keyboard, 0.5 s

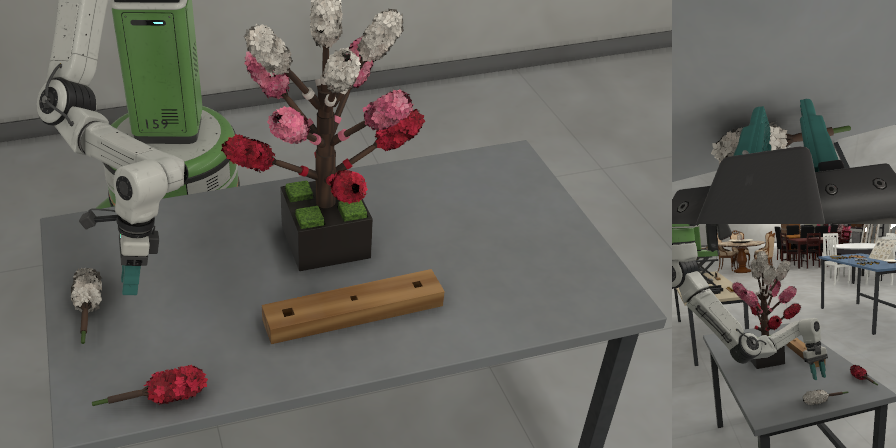R -393 1226 1307, -18 97 -15, 24 -11 -96, 32. Base. Camera 2005, 1 63 77, 100 -1 0

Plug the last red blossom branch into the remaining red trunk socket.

> a7 r2 s17 i4 q3 j6
